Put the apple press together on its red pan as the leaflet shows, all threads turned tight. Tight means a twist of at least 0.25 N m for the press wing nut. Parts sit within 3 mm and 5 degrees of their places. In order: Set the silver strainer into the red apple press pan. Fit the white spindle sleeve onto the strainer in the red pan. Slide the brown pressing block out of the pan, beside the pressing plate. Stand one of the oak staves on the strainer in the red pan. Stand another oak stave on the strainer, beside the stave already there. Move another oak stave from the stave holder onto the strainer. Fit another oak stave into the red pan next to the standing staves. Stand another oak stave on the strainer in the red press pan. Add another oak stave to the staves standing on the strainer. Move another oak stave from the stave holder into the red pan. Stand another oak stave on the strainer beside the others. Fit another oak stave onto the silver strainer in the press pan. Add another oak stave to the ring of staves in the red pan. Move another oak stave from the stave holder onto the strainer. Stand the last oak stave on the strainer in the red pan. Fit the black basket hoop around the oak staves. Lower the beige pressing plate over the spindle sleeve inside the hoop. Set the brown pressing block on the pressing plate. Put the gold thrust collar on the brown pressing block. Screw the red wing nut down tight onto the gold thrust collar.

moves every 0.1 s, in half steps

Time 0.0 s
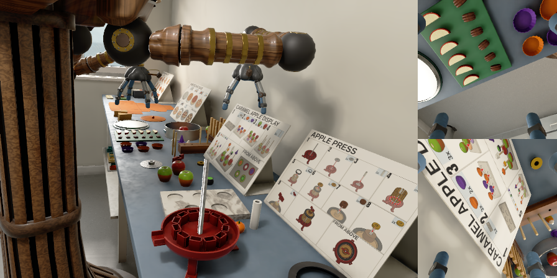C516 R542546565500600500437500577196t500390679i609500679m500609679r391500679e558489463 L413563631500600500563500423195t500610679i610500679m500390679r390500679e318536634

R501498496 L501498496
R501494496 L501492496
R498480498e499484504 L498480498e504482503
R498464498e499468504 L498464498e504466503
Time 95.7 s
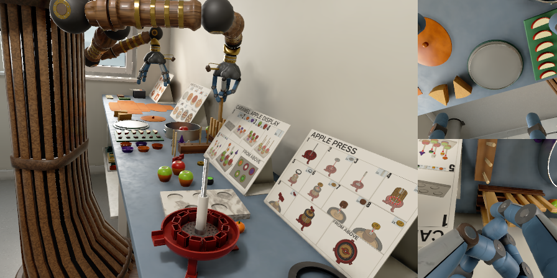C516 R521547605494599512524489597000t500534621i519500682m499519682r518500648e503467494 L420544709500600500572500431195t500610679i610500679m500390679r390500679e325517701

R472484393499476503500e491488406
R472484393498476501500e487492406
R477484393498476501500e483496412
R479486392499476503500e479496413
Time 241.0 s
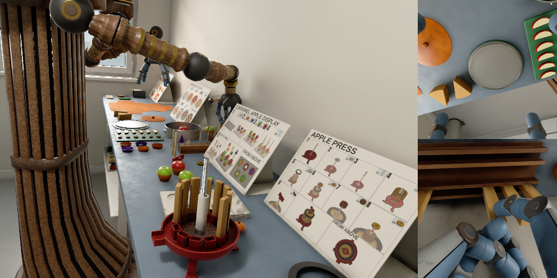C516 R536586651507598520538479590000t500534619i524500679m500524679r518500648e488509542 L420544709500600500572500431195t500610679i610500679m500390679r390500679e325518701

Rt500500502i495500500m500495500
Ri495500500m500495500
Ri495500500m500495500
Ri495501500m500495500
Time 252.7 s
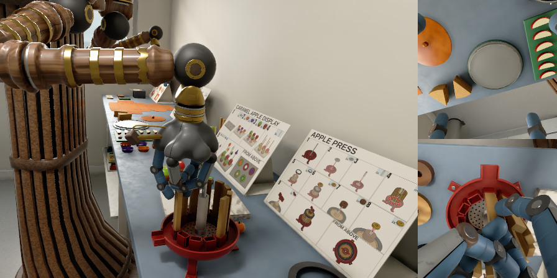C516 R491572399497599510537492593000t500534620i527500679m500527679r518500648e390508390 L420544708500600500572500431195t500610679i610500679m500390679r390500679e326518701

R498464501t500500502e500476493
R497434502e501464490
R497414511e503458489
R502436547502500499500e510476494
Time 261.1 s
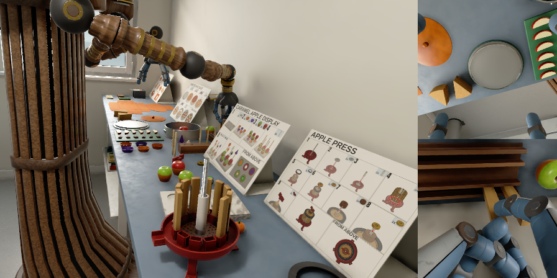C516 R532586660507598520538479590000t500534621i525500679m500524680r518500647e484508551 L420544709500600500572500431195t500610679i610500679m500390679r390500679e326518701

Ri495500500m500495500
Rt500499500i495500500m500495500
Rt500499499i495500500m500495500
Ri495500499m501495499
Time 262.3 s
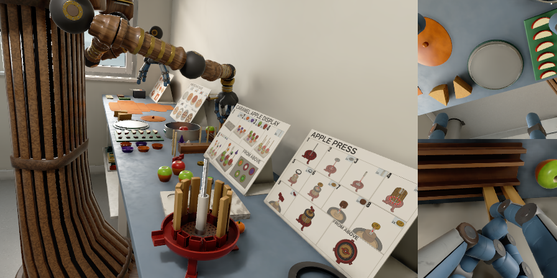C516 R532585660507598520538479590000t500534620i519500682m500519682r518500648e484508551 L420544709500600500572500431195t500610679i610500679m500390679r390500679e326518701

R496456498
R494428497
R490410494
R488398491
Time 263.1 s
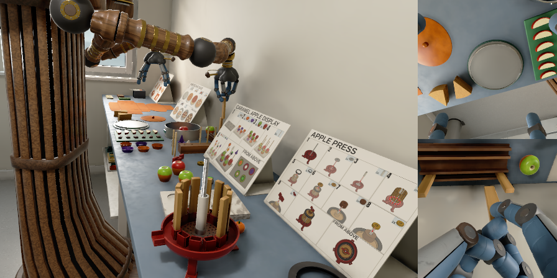C516 R528553654507598520537479591000t500534621i519500682m500519682r518500648e494495537 L420544709500600500572500431195t500610679i610500679m500390679r390500679e326518701

R477468398498494504500e528506409
R477480393498494504500
R477486393498494504500
R475486394496494505500
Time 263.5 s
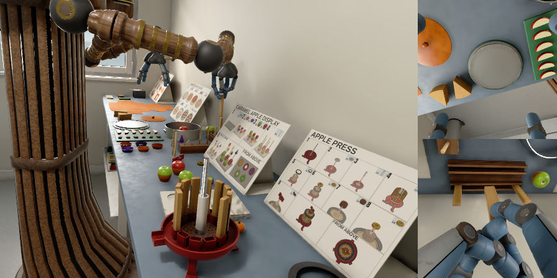C516 R524547632506598520533479592000t500534620i519500682m500519682r518500648e499499515 L420544709500600500572500431195t500610679i610500679m500390679r390500679e326518701

R474486392496494505500e508510410
R476488391498494504500e504508407
R479488392498494504500e499510410
R479486392496494505500e493512413
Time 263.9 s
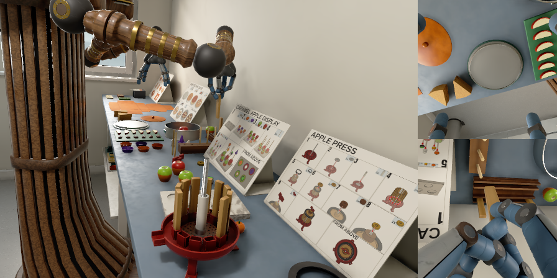C516 R518544606504598519529480594000t500534621i519500682m500519682r518500648e500502493 L420544709501600500572500431195t500610679i610500679m500390679r390500679e325518701

R480488391496494505500e490510416
R480490391498494504500e486510416
R482490390498494504500e481504409
R484490389498494504500e482474402
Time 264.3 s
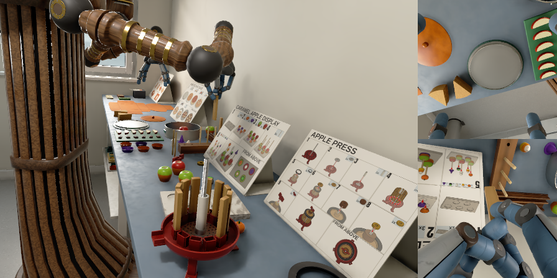C516 R514541583502598518525482595000t500534621i519500682m500519682r518500648e496504472 L420544709501600500572500431195t500610679i610500679m500390679r390500679e326518701

R486492390497492502500e478468404
R486492390497494502500e470488409
R485494391498494504500e463504417
R488494391498494504500e460482408
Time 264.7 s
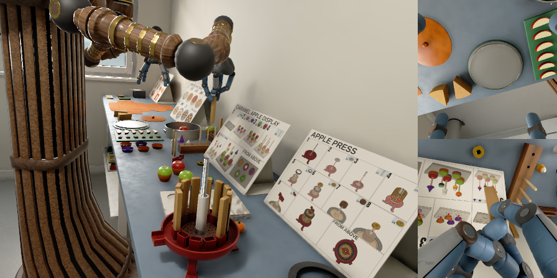C516 R511540559501599517520483596000t500534620i519500682m500519682r518500647e489501450 L420544709501600500572500431195t500610679i610500679m500390679r390500679e326518701

R489494390498494504500e456462405
R490494388498494504500e448474407
R490496388498494504500e444496419
R489496390497494502500e441504428
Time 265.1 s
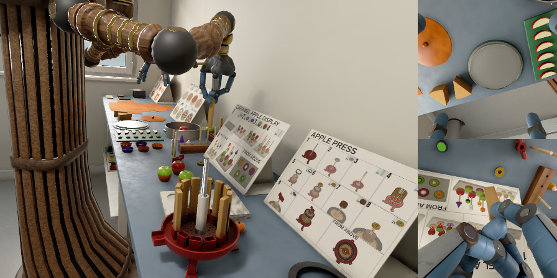C516 R510539539499599516517484597000t500534621i519500682m500519682r518500648e477497429 L420544709501600500572500431195t500610679i610500679m500390679r390500679e326518701

R489494390497494502500e439490427
R489494390497494502500e433460421
R489494390498494504500e428460424
R489494390499494503500e425480435
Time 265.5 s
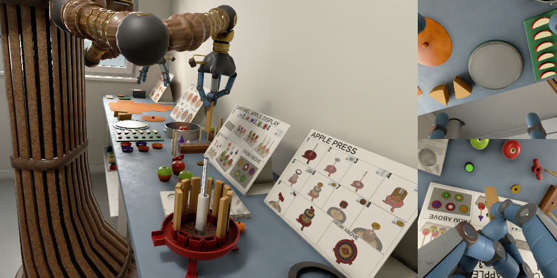C516 R507538512497599514512486598000t500534620i519500682m500519682r518500648e462492412 L420544709500600500572500431195t500610679i610500679m500390679r390500679e326518701

R489496390498494501500e425496442
R489496390497494502500e431496453
R490494392497494502500e428472452
R490494392497494502500e422454450
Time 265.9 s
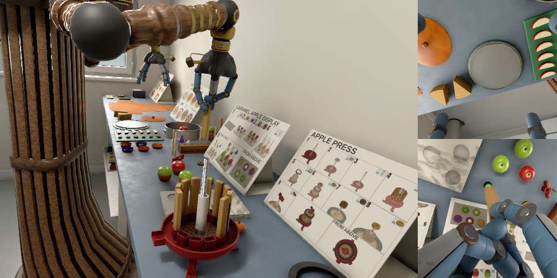C516 R505537488495599513507487599000t500534621i519500682m500519682r518500648e444489400 L420544709500600500572500431195t500610679i610500679m500390679r390500679e326518701

R489494393497494502500e428466461
R489496393498494501500e431486469
R489496393498494501500e434496474
R490494392498496501500e435472476
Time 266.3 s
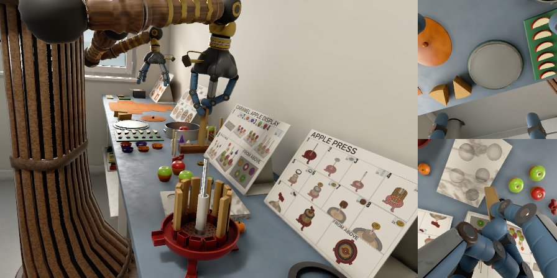C516 R503536464493599512503488599000t500534620i519500682m500519682r518500648e428485392 L420544709501600500572500431195t500610679i610500679m500390679r390500679e326518701

R489494393497496502500e439450478
R489494393496494500500e441460481
R490494395497494499500e449484488
R489494393498494501500e456494491
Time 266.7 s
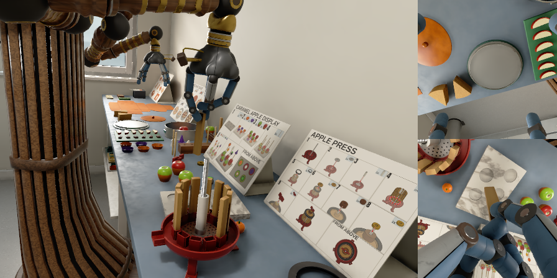C516 R501535441492599511499489599000t500534621i519500682m500519682r518500648e414478388 L420544709500600500572500431195t500610679i610500679m500390679r390500679e326518701

R489496393497494502500e461494493
R489496393496494500500e464492493
R490494395496494500500e469492495
R490492395e472490496
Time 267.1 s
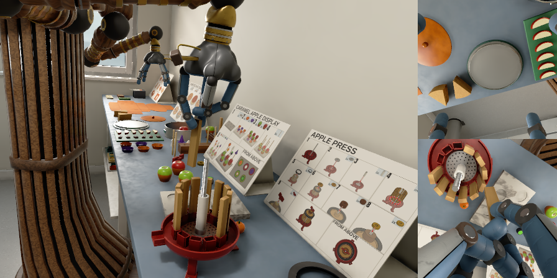C516 R499535417491599509494490599000t500534621i519500682m500519682r518500648e405477386 L420544708501600500572500431195t500610679i610500679m500390679r390500679e326518701

R490496395498496501500e476492498
R490502395496494500500e483494498
R491528417496494500500e490506499
R494566455e496532500
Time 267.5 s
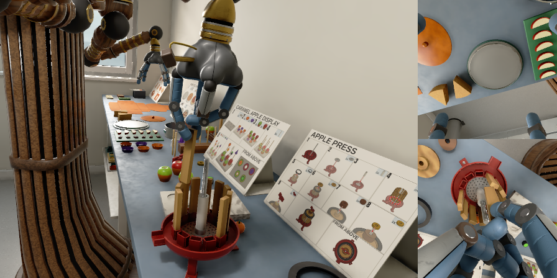C516 R497537395489599508490491599000t500534621i519500682m500519682r518500648e401477386 L420544708500600500572500431195t500610679i610500679m500390679r390500679e326518701

R498592485e497552502
R499600498e498556504
R499592503e498546504
R498570504
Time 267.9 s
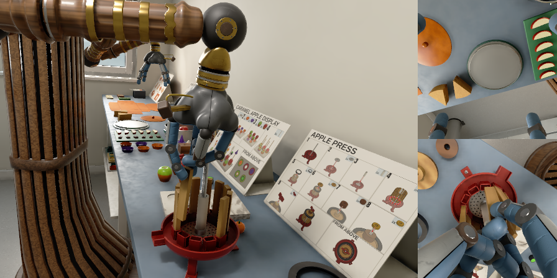C516 R497558392489599508490491599000t500534621i519500682m500519682r518500648e401488386 L420544708500600500572500431195t500610679i610500679m500390679r390500679e326518701

R497542502
R498516504
hold
hold
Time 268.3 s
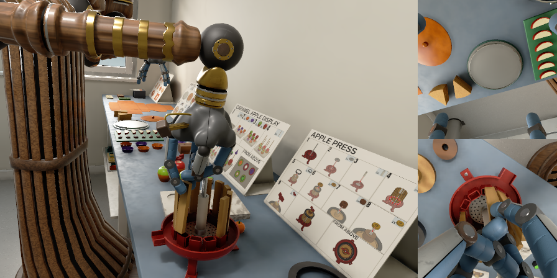C516 R497563393489599507490492599000t500534620i519500682m500519682r518500647e400491387 L420544708500600500572500431195t500610679i610500679m500390679r390500679e326518701

R498498501
hold
hold
R498498504
hold
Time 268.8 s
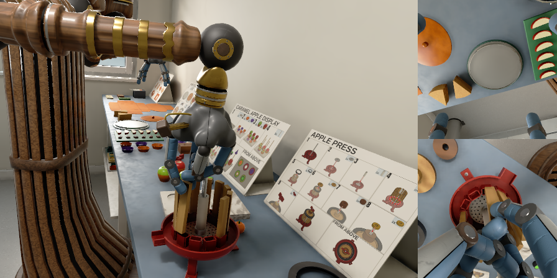C516 R497563393490599507490492599000t500534621i519500682m500519682r518500648e400491387 L420544708500600500572500431195t500610679i610500679m500390679r390500679e326518701

hold
hold
R497500502502504492500
R494500501505506485500
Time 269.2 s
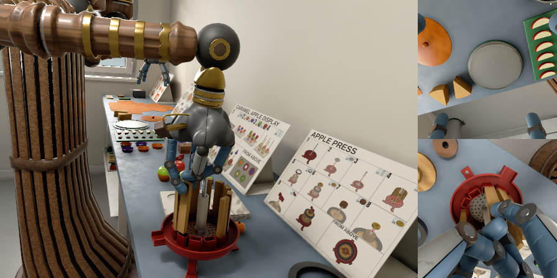C516 R497564393493599508492491599000t500534621i519500682m501519682r518500648e399492387 L420544708500600500572500431195t500610679i610500679m500390679r390500679e326518701

R493498500503504489500
R496498500501502495500
hold
hold
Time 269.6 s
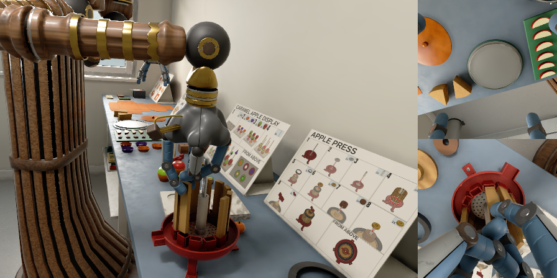C516 R497564393498600509493490599000t500534621i519500682m501519682r518500648e395494387 L420544708500600500572500431195t500610679i610500679m500390679r390500679e326518701

R501500502499500503500
R501504502499498503500
R500506500
R498510501
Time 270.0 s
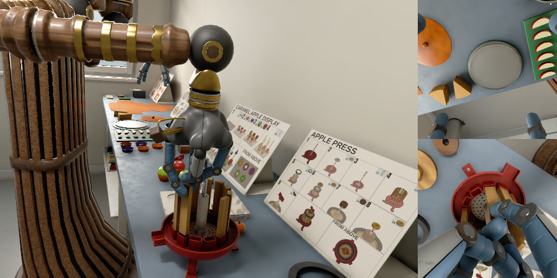C516 R498565393496599509492491599000t500534620i519500682m501519682r518500647e396494387 L420544708500600500572500431195t500610679i610500679m500390679r390500679e326518701

R498512501
R498512501
R498506501
hold
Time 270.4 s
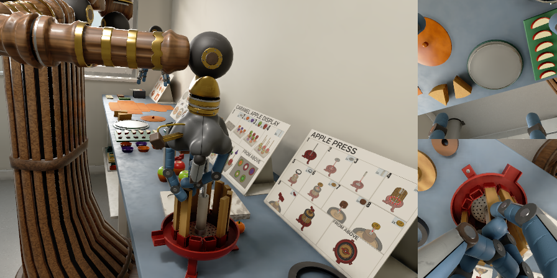C516 R498567393496600509492491599000t500534621i519500682m501519682r518500648e396496387 L420544708500600500572500431195t500610679i610500679m500390679r390500679e326518701

hold
hold
hold
hold
R497496502
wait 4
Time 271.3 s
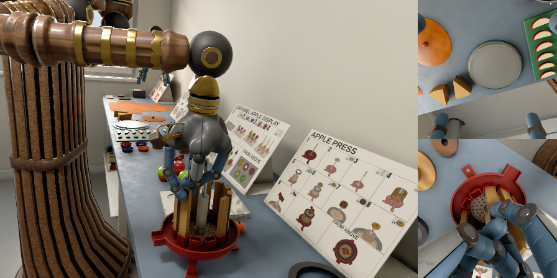C516 R497567393496600509492491599000t500534621i519500682m501519682r518500648e396496387 L420544708500600500572500431195t500610679i610500679m500390679r390500679e326518701

R498508501
R498520501
R497524502
R497520502e501506502
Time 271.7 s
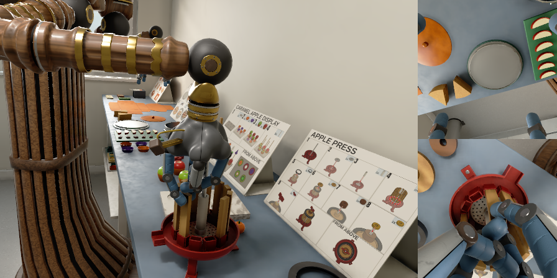C516 R497571393496599509492490599000t500534620i519500682m501519682r518500648e396498388 L420544708500600500572500431195t500610679i610500679m500390679r390500679e326518701

R497512499
hold
hold
hold
Rt500500499i503500501m500503501
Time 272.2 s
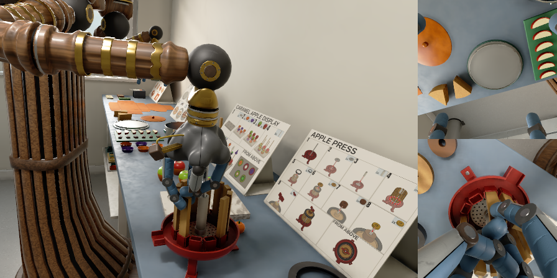C516 R497572393496599509492491599000t500534621i519500682m501519682r518500648e396498388 L420544708500600500572500431195t500610679i610500679m500390679r390500679e326518701

Ri505500500m500505500
hold
Rt500500501i505500500m500505500
Ri502500500m500502500
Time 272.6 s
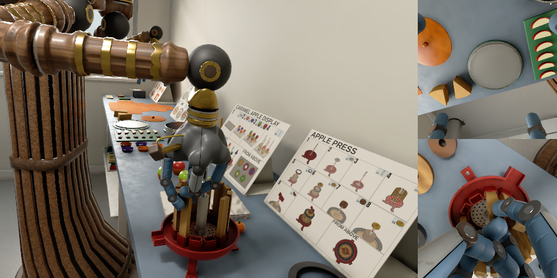C516 R497573393496600509492491599000t500534620i524500682m500524682r518500648e396498388 L420544708500600500572500431195t500610679i610500679m500390679r390500679e326518701

Rt500501502i503500499m500503499
Ri505500500m500505500
hold
Rt500499499i503500499m500503499
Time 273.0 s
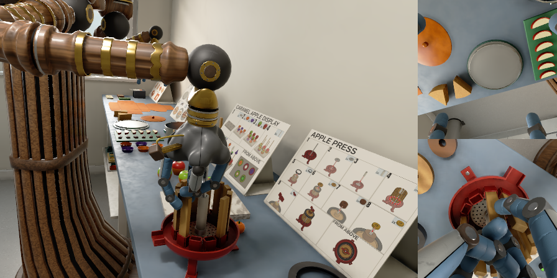C516 R497573393496600509492491599000t500535621i528500682m500528682r518500648e396498388 L420544708500600500572500431195t500610679i610500679m500390679r390500679e326518701

hold
hold
Ri499500498m500499498
R497496502t500500501
R498482501t500500502
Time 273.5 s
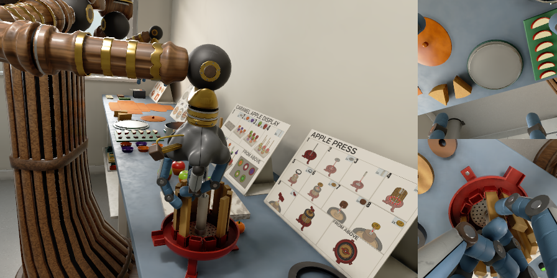C516 R497573393496600509492491599000t500534620i528500680m500528680r518500648e396498388 L420544708500600500572500431195t500610679i610500679m500390679r390500679e326518701

R498462501
R497432502
R497410506t500500501e502452492
R499412531500502500500t500500499e505450493
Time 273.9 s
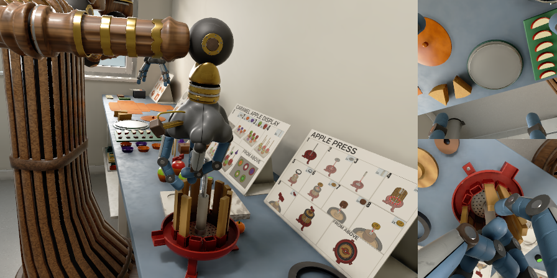C516 R497562393496600509492491599000t500534621i527500679m500528679r518500648e396491386 L420544708500600500572500431195t500610679i610500679m500390679r390500679e326518701

R503432561e510470497
R505464588503504501500e516490500
R505492604503506501500e520506502
R504508609503506501500t500500501e525514504
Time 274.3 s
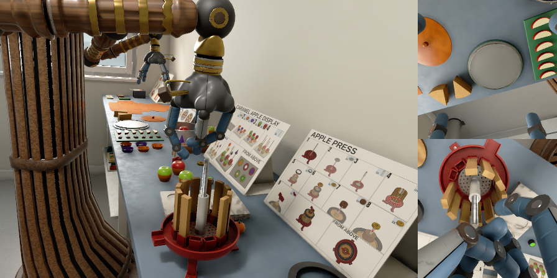C516 R499550411497600509495491599000t500534620i527500679m500528679r518500648e399488386 L420544708500600500572500431195t500610679i610500679m500390679r390500679e326518701

R505510611503506501500t500500502e533514504
R505508611504504500500e535514505
R504508609504504500500
R505508608503506501500
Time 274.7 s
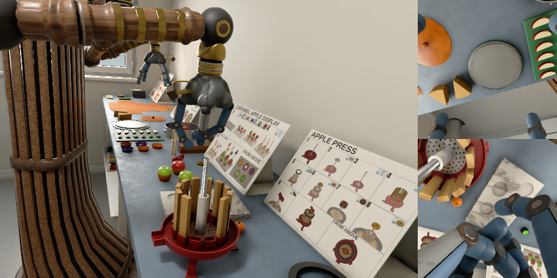C516 R500552435497599510499490599000t500535621i527500679m500528679r518500648e406491387 L420544708500600500572500431195t500610679i610500679m500390679r390500679e326518701

R506508610503506501500t500499499
R506508610503504498500e555514514
R504510609503504498500e558510517
R503508607503506501500
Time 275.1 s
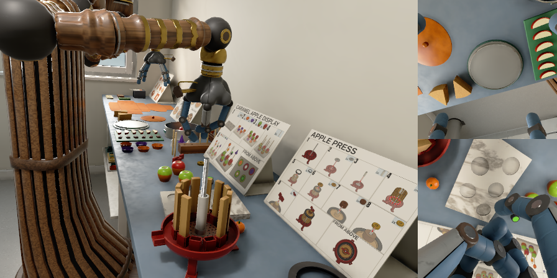C516 R502555459498599511503489599000t500534619i527500679m500528679r518500648e419494390 L420544709500600500572500431195t500610679i610500679m500390679r390500679e326518701

R505508608503506501500t500500501
R505508608503506498500t500500502
R505508608503504498500e572516532
R504508606502504499500t500500502e577512536
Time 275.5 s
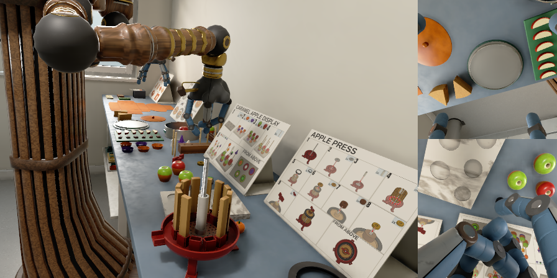C516 R503557483499599513507487599000t500534621i527500679m500528679r518500647e435497397 L420544709500600500572500431195t500610679i610500679m500390679r390500679e326518701

R504508606502506499500e582510545
R504510609t500500499
R504508609504504500500
R504508606504506500500
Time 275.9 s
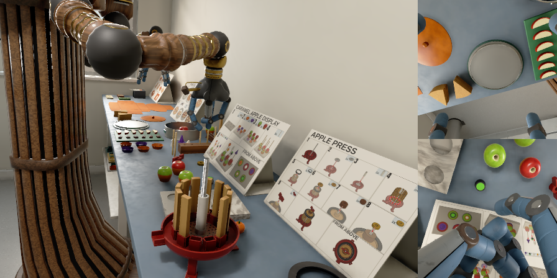C516 R505559508499599514511487598000t500534620i527500679m500528679r518500648e454500408 L420544709500600500572500431195t500610679i610500679m500390679r390500679e326518701

R504508606503506498500t500500501e577510564
R504508606502506499500
R504508606502504499500t500500502
R504508606503504498500
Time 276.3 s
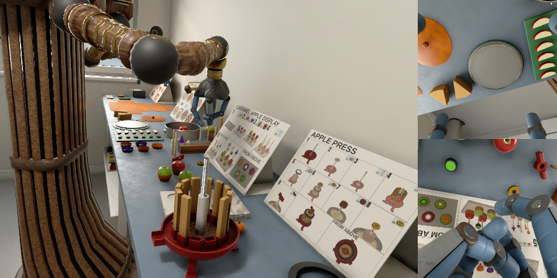C516 R506561528500599514515486598000t500534620i527500679m500528679r518500647e471503424 L420544709500600500572500431195t500610679i610500679m500390679r390500679e326518701

R504508606503506498500e562512582
R503508605503506498500e558510587
R505508604503506498500t500499499e553506587
R506508605
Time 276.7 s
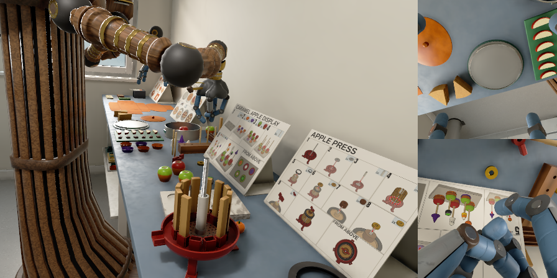C516 R508563556501599515520485597000t500535620i527500679m500528679r518500648e485505443 L420544709500600500572500431195t500610679i610500679m500390679r390500679e326518701

R506508605503504498500
R506508605503506498500
R506508605503506498500t500500501e535502600
R506508605503506498500t500500502e531498600
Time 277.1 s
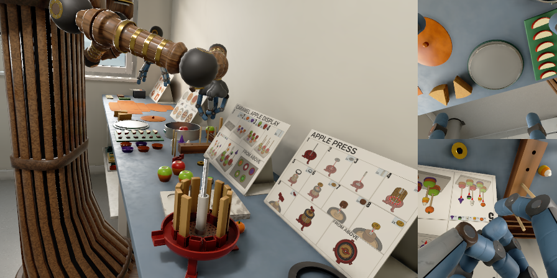C516 R510565580501599516523484596000t500534620i527500679m500528679r518500647e494506465 L420544709500600500572500431195t500610679i610500679m500390679r390500679e326518701

R508506604503506498500e525500601
R509506603503506498500e519500600
R512506604t500500501e514500599
R512504604502504496500t500500499e508498602
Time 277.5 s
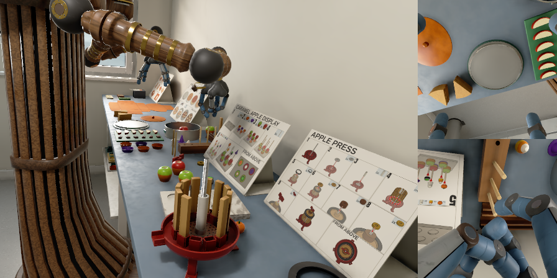C516 R512567604502599517527483595000t500534620i527500679m500528679r518500648e498505488 L420544709500600500572500431195t500610679i610500679m500390679r390500679e326518701

R514504603502506496500e504494602
R518504603505506497500e500490599
R521504603505506497500t500500501
R523502602502506496500
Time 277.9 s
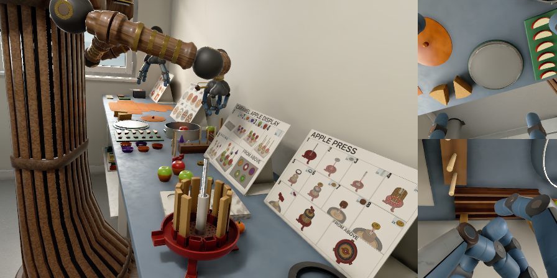C516 R515569624503598518531482593000t500534619i527500679m500528679r518500648e498504511 L420544709500600500572500431195t500610679i610500679m500390679r390500679e326518701

R524502600502506496500t500500502
R526500600e476484606
R526502600505504497500e471480609
R526500600504506495500e460480614
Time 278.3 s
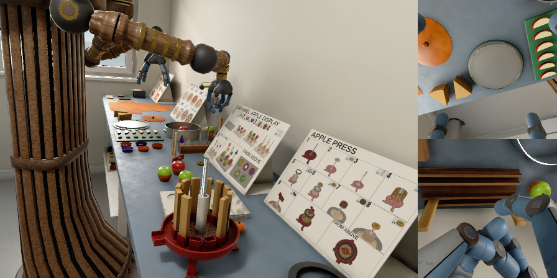C516 R520570647504598518534482592000t500534621i527500679m500528679r518500647e493500536 L420544709500600500572500431195t500610679i610500679m500390679r390500679e326518701

R526500596504506495500t500499499e452478616
R522498577
R515498554502504496500
R510496524
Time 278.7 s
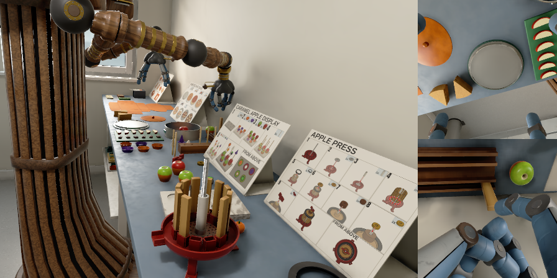C516 R525571668505598518538481591000t500534619i527500679m500528679r518500648e483496558 L420545709500600500572500431195t500610679i610500679m500390679r390500679e326518701

Rt500500501
Rt500500502
R501498495
Rt500500502
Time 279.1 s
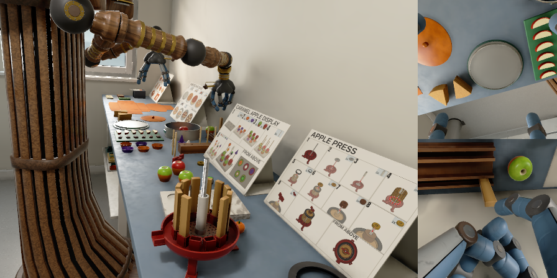C516 R526571669507598519538480590000t500534621i527500679m500528679r518500647e483496558 L420544709500600500572500431195t500610679i610500679m500390679r390500679e326518701

R497500499
R499510498t500500499
R502522499
R506536499
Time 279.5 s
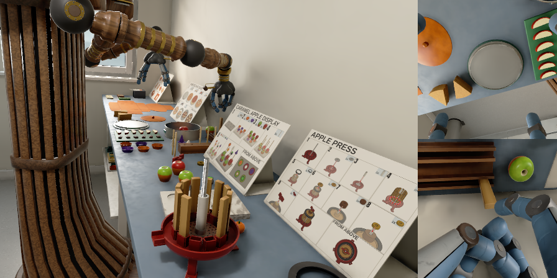C516 R527574670507598519538480590000t500534620i527500679m500528679r518500648e482497559 L420544709500600500572500431195t500610679i610500679m500390679r390500679e326518701

R506546499502500499500t500500501
R502544499
R499534498t500500502
R498524497
